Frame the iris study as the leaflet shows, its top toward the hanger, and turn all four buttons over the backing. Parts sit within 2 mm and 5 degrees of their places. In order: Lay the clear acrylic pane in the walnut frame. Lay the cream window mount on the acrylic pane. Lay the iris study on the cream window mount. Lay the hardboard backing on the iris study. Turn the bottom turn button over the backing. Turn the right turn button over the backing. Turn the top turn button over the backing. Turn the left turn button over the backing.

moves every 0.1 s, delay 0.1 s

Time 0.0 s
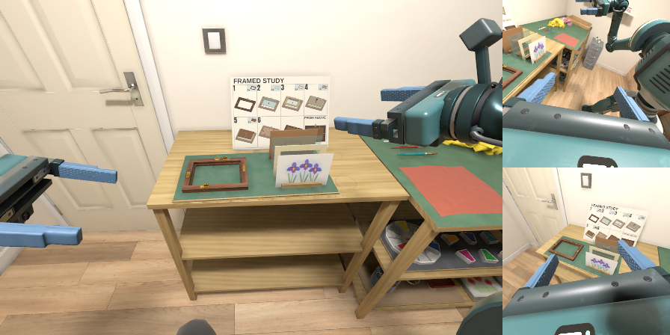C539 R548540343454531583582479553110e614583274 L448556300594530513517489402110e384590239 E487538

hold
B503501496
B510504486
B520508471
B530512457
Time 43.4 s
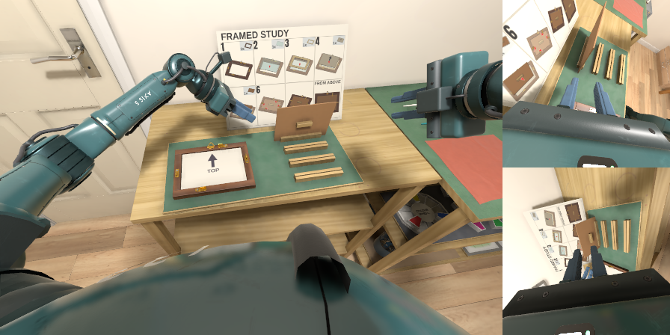C552 R570565339486567573512574434018e629546247 L500598377576564510525485404030e416574310 E513551

L524503508511505496500
L522508505506503498500
L517510503
L511508502
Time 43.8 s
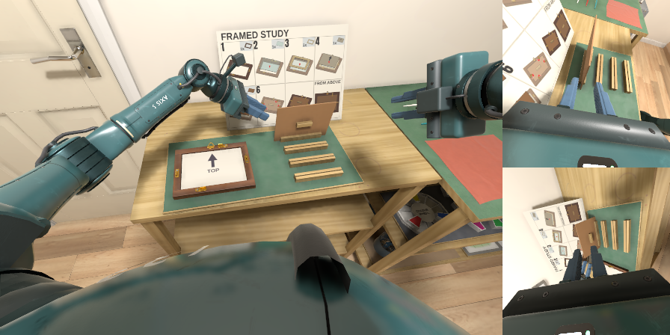C552 R570565339486567573512574434018e629546247 L509599380580558514517499401030e423577312 E513551

L507505501
L503502501
hold
hold
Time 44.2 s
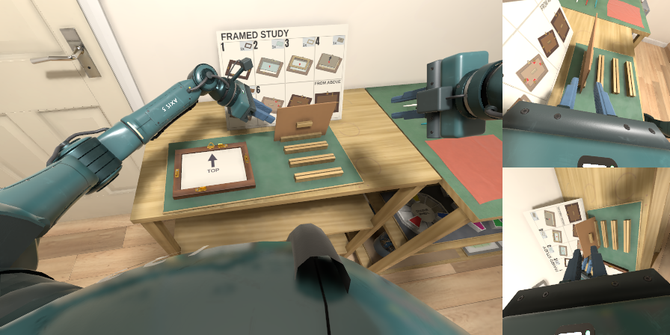C552 R570565339486567573512574434018e629546247 L513601381580558514517500402030e426577312 E513551

hold
L505503501
L511506502500500499500
L515509503
L515510503
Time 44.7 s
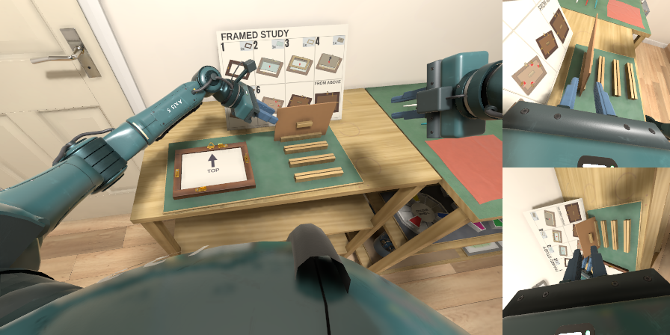C552 R570565339486567573512574434018e629546247 L516603382581558514517499402030e428578313 E513551

L514509503
L510507502500499500500
L505504501
hold
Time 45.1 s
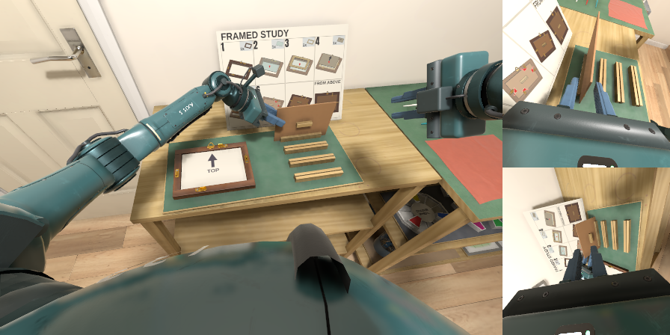C552 R570565339486567573512574434018e629546247 L521606383580558514518499402030e434578313 E513551

hold
hold
L500500500500500500470
hold
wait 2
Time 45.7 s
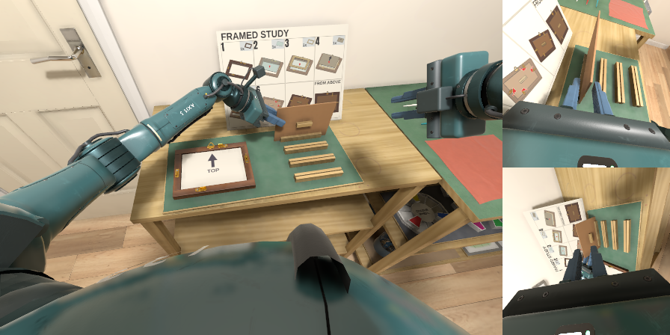C552 R570565339486567573512574434018e629546247 L521607383580558514518499402019e434578313 E513551

hold
hold
L500495500
L500486500
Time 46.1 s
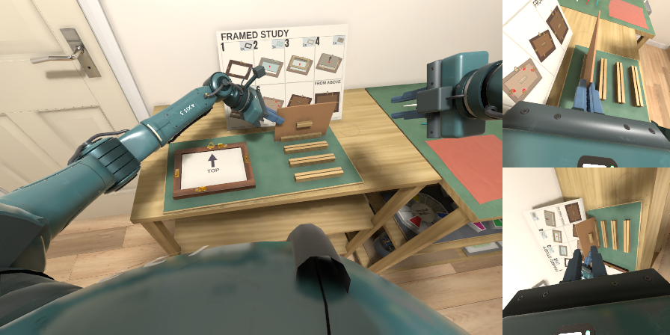C552 R570565339486567573512574434018e629546247 L521607383580558514518499402002e434578313 E513551

L499478500
L498475500
L489475498497500499500e491495502
L474480496493500498500
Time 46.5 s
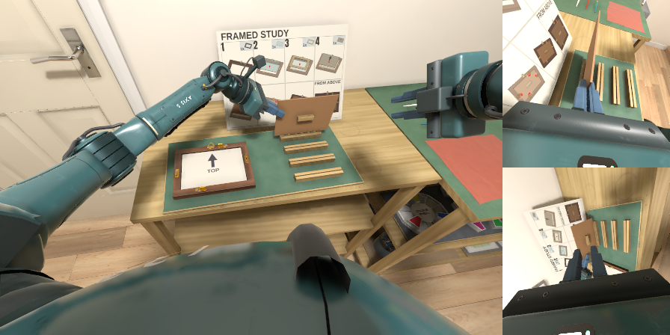C552 R570565339486567573512574434018e629546247 L521599383580558514518499402002e433576315 E513551

L461485494489500498500
L454488493487500498500
L451490492486500497500
L448491491485500497500
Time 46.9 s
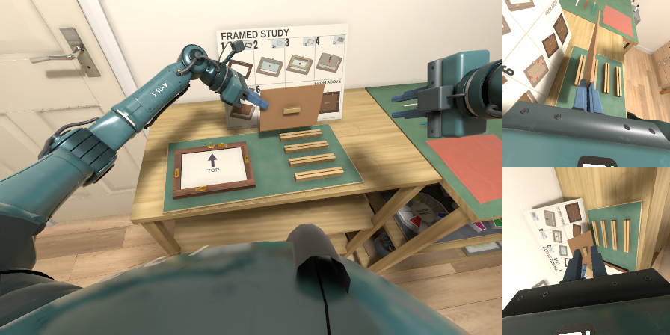C552 R570564339486567573512574434018e629546247 L506591380582557507518485403002e423573314 E513551

L447491491485500497500
L447491491484500498500
L453493490484500498500
L462496489484499500500
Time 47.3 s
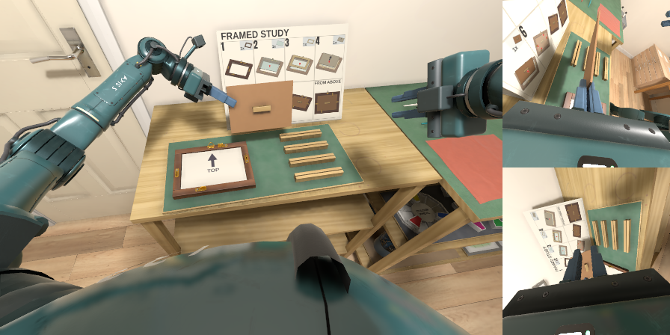C552 R570564339486567573512574434018e629546248 L484587376584554494517464408002e412571310 E513551

L471502487483498502500
L479506486482498503500
L483509485482497504500
L485509485482497504500
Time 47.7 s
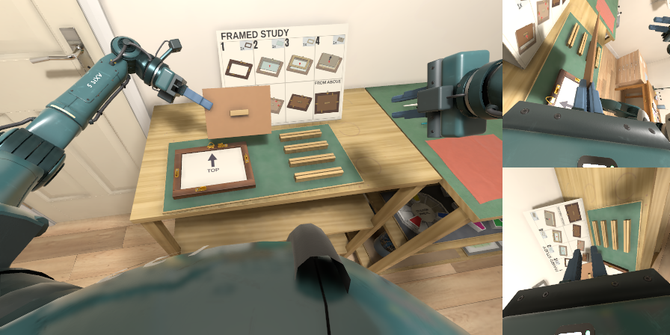C552 R570564339486567573512574434018e629546248 L471587371583553483520443420002e407569308 E513551

L485507485482497504500
L484507485482497504500
L485508484482497504500
L485508484482497504500
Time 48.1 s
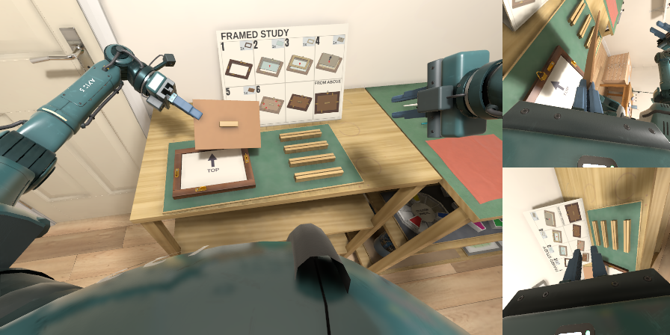C552 R570564339486567573512574434018e629546247 L464590364581552473527426439002e404569306 E513551

L484508484482497504500
L484507485482497504500
L486507486482497504500
L487508487482496504500
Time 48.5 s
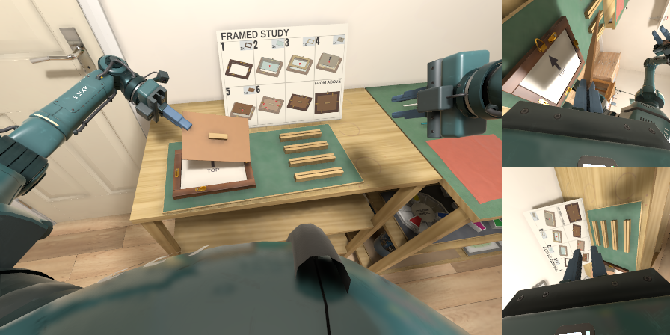C552 R570564339486567573512574434018e629546248 L458594357580548463535414462002e401569304 E513551

L490512489482495503500
L495515494483494501500
L500516498486494500500
L501513499490495500500
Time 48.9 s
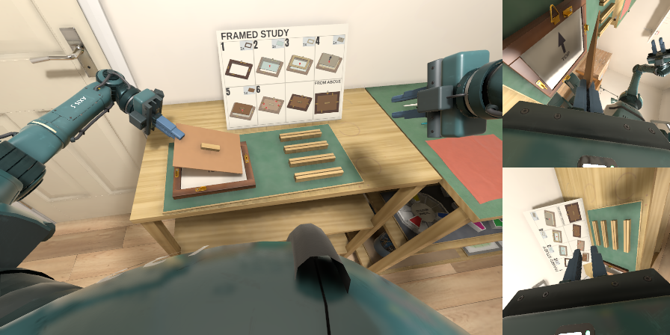C552 R570564339486567573512574434018e629546248 L454599353581541457540409488002e400571303 E513551

L500509499493496500500
L501506500495497500500
hold
L501501500
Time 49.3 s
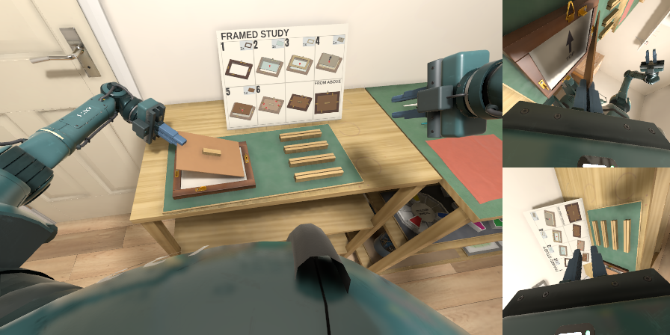C552 R570564339486567573512574434018e629546248 L454603353583536458540408502002e402573302 E513551

hold
hold
L499500500
hold
L500500500
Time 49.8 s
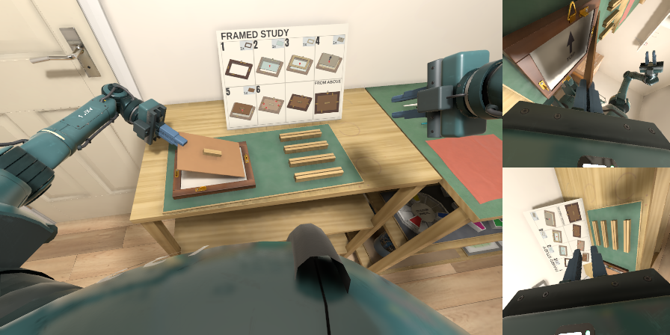C552 R570564339486567573512574434018e629546248 L454603353583536458540409502002e402573302 E513551

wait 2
L501502499499499499500
L502505498
L502506499500500499500
L501504500
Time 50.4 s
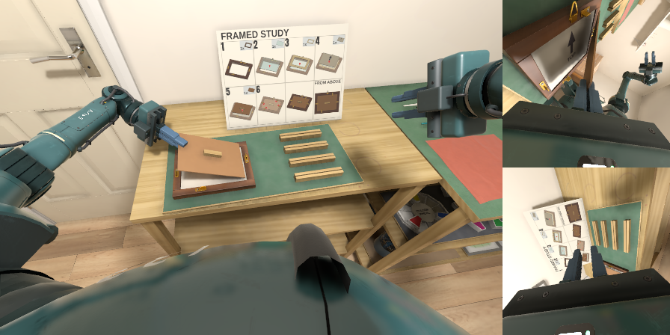C552 R570564339486567573512574434018e629546248 L454604353584535458540408503002e402574302 E513551

L501503499499500499500
L501503498
L500503499498500499500
L500503501497500499500
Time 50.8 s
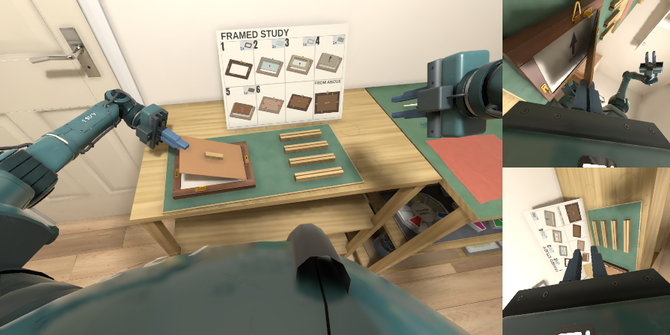C552 R570564339486567573512574434018e629546248 L455606352584534458539408504002e403575302 E513551

L500502502
L501501501
hold
L500500500
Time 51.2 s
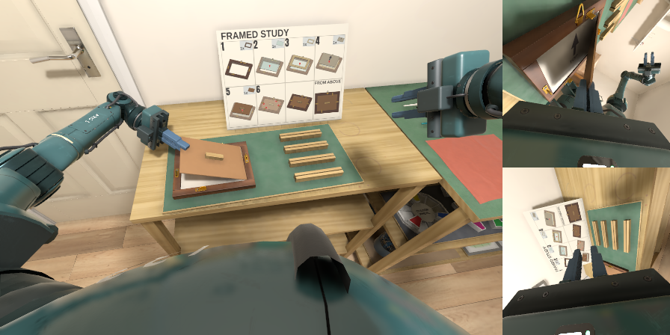C552 R570564339486567573512574434018e629546247 L455607353585532457538408506002e404575303 E513551

L499500500499500499500
hold
hold
L500500500500500500528
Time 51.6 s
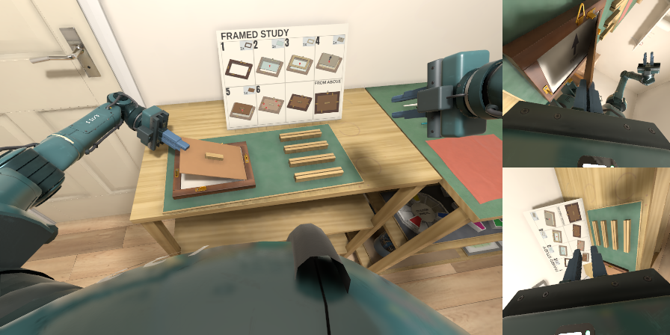C552 R570564339486567573512574434018e629546247 L455607353585531457537407507002e405575303 E513551

hold
hold
hold
hold
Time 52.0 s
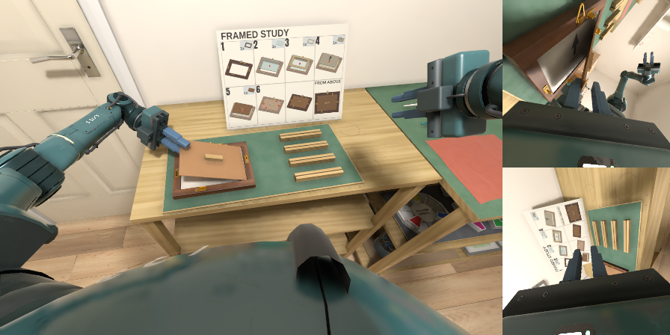C552 R570564339486567573512574434018e629546248 L455607353585531457537408507025e405575303 E513551

hold
L500500500500500501500
L500503501500500505500
L500507501499501510500
L500509501498501515500
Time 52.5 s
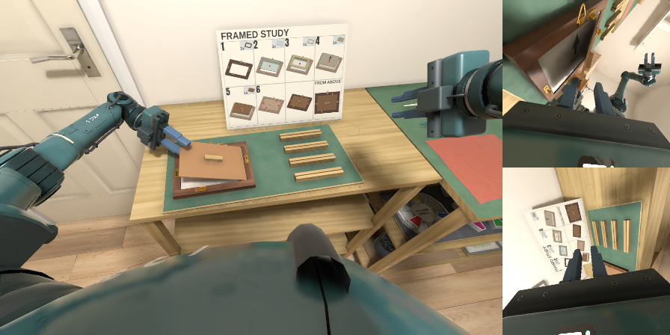C552 R570564339486567573512574434018e629546248 L455608353584533457540409507030e405575303 E513551

L500510500498501517500
L498510500498500518500
L498511500497500518500
L497512500497500517500
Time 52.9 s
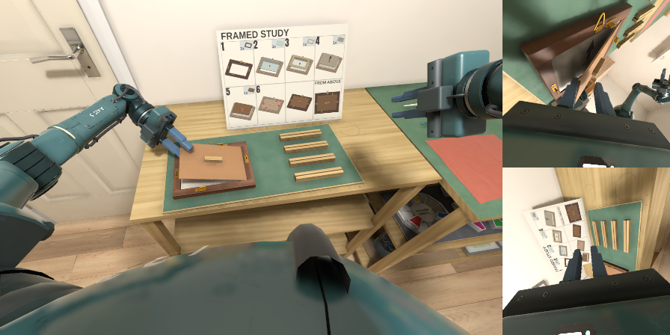C552 R570564339486567573512574434018e629546248 L455612353573551455560421510030e404572305 E513551

L497512499498500515500
L495508499499500511500
L493504499499500506500
L492501498
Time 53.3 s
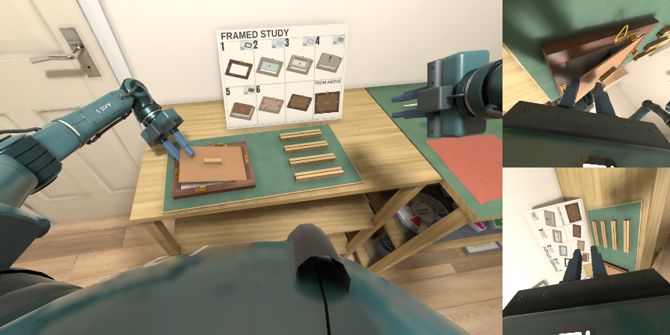C552 R570564339486567573512574434018e629546248 L453616353561564453576436512030e405570306 E513551

L491499498
L492494499
L493488499
L497483498501499500500
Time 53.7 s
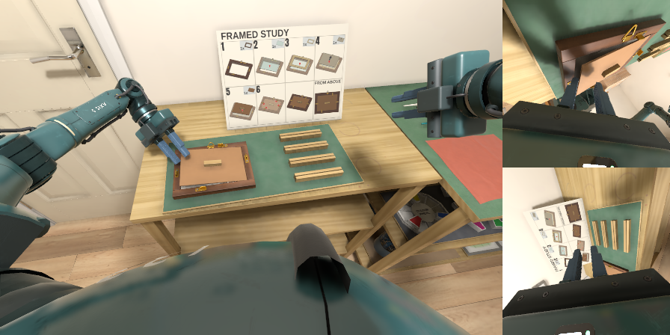C552 R570564339486567573512574434018e629546248 L450616352560564452577438513030e403569306 E513551

L501482495502498500500
L509489488506494499500
L516498482510491497500
L521503477512488496500
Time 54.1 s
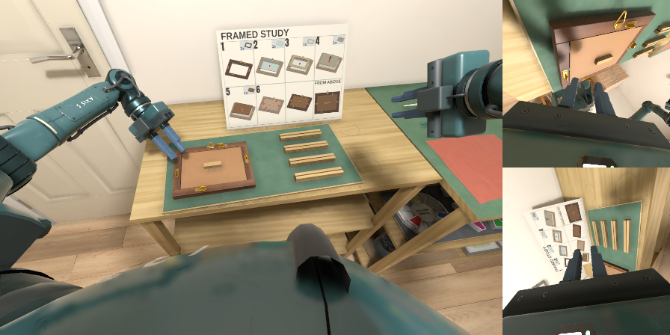C552 R570564339486567573512574434018e629546247 L450610350562566458577437513030e396567301 E513551

L524505475513487496500
L525505474513487495500
L524505475513487495500
L523505476513487496500
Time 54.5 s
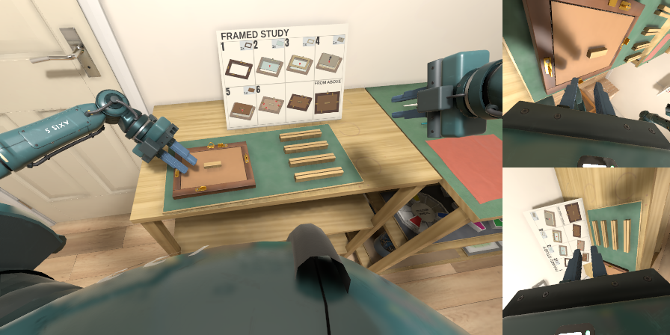C552 R570564339486567573512574434018e629546248 L460612339570569482571431514030e383564286 E513551

L522505476513488496500
L519503479511489496500
L515502483511494497500
L508501491521510500500
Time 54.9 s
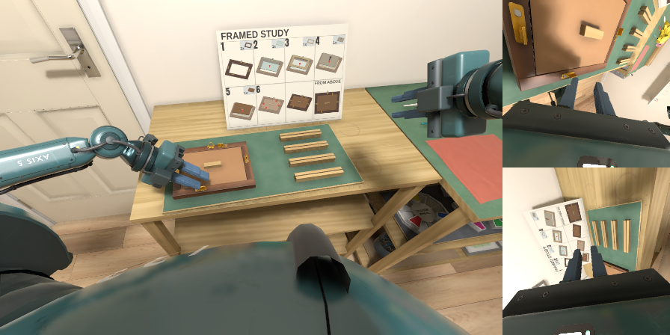C552 R570564339486567573512574434018e629546248 L469614330574566507565425513030e376558277 E513551

L503500496533525504500
L500500500539532506500
L500500500540534507500
L500500501540535507500
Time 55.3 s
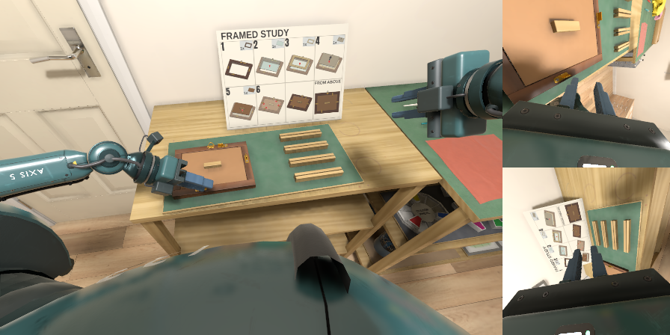C552 R570564339486567573512574434018e629546248 L471614327575565514564433464030e375557275 E513551

L500500500540534507500
L500500500540534507500
L500500500538532506500
L500500500524520504500
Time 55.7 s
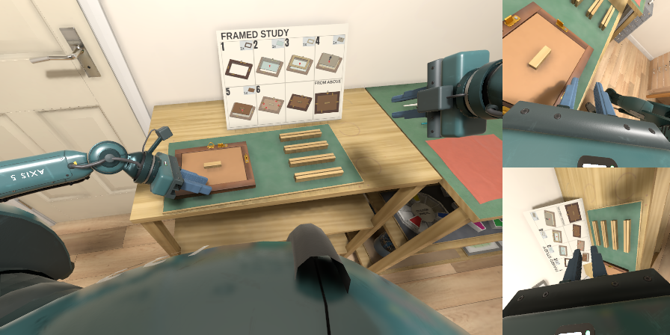C552 R570564339486567573512574434018e629546248 L471614327575565513535478409030e375558274 E513551

hold
L500500500501501500500
hold
hold
